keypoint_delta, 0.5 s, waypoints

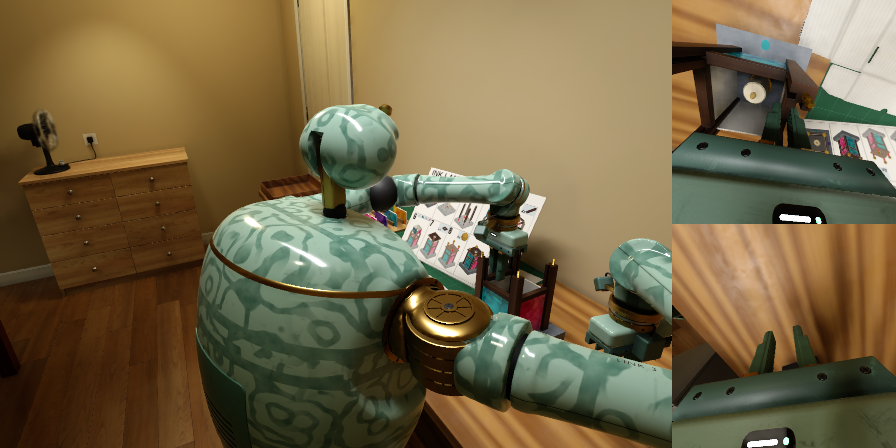R 429 528 537, 0 100 0, 98 0 20, 26. L 353 516 879, -1 100 0, -43 0 90, 11. Base. Camera 660, -2 39 92, 100 6 0

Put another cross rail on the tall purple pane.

R501501500 L500500500494500512506500488 B500500500
